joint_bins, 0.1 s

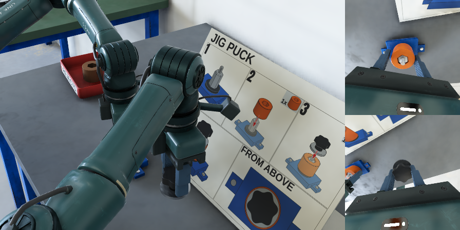R joints 110 27 -87 80 -74 105 -142, 499 -124 998, 0 0 -100, 30 -96 0, 41. L joints 120 30 -111 106 -66 79 -105, 418 100 901, 0 0 -100, 11 -99 0, 63. Torso joints 251. Base. Camera 416 -657 1520, 11 80 -59, 99 -13 2

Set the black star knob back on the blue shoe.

128 128 128 128 128 128 128 73 130 128 130 126 131 131 128 172 128 128 128 128
